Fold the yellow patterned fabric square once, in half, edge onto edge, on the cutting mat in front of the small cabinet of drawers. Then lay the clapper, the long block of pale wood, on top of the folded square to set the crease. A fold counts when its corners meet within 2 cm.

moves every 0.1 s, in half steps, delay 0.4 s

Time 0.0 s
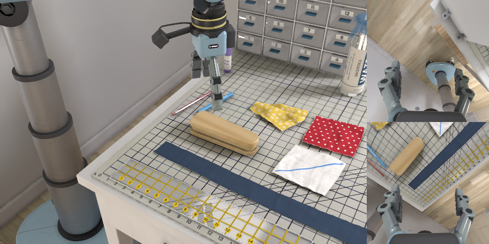C538 R513614418501600500520500402104e466492405 L523632598500600501520501402104e445579581

hold
R499498499
R498498496
R500496492501502499500
R501492484
R501490476501502496500
R501488470501502496500
R500486465503504494500
R500486459501506493500
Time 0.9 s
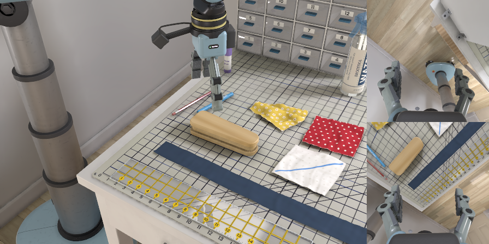C538 R513613416501600500519500402104e464493403 L523633598500600501520501402104e445579581

R497488456501506493500
R497490453501506493500
R497492451503506491500
R496496449503508489500
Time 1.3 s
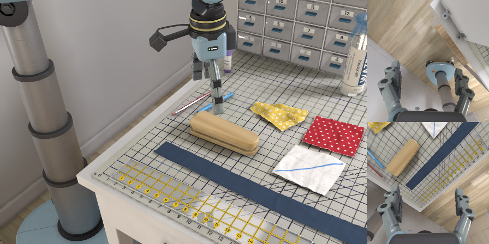C538 R513610409505600502517501401104e457495393 L523633598500600501520501402104e445579581

R497498448503510489500
R499502449501510490500
R500506450500510489500
R502512455500510486500
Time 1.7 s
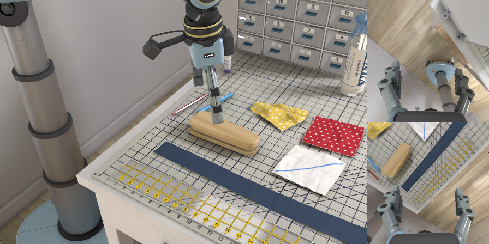C538 R513609399511599504512502401104e445502380 L523633598500600501520501402104e445579581

R505516460500510486500
R508522466498512487500e456600480
R513526474500514489500e467602494
R519532488500516489500
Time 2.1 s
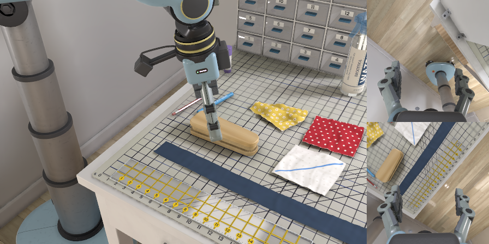C538 R512609388520598504505503400104e431518369 L523633598500600501520501402104e445579581

R526536502500516489500
R532536516500516489500 L499498499
R536536532500516492500
R544534547501516493500
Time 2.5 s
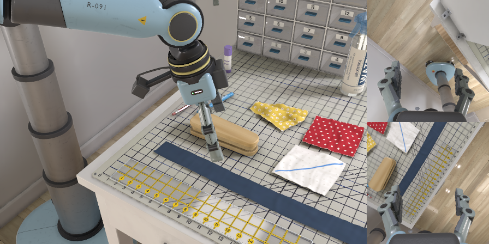C538 R514615382528596502496503400104e422541367 L523633598500600501520501402104e445579581

R548528562503514494500
R552520576503514494500
R555510588503514494500
R555502596504512496500
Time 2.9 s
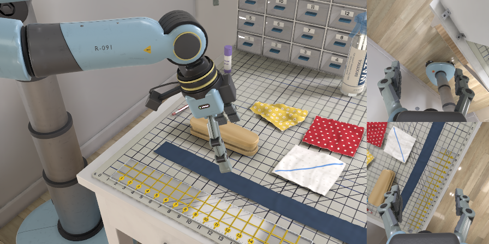C538 R521623386534594499485505401104e424568377 L523632598500600501520501402104e445579581

R554494603504510498500
R551490606506510500500
R546486609506508503500
R538482611504506504500
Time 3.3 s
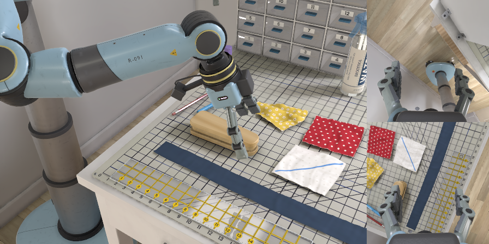C538 R532627403537593498475508403104e435587397 L523632598500600501520501402104e445579581

R531480609504504507500 L499498501
R527480605504500507500
R520478601503498508500
R513478594503498508500
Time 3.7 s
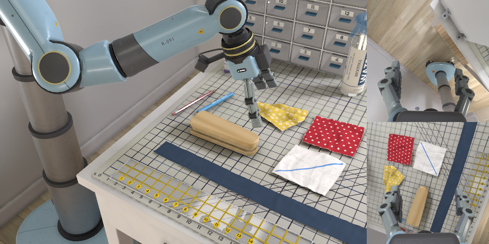C538 R543625425535594500469511406104e448593420 L523633598500600501520501402104e445579581

R509476586503496508500
R506476578502496507500
R503478566500496506500
R502482554500496506500
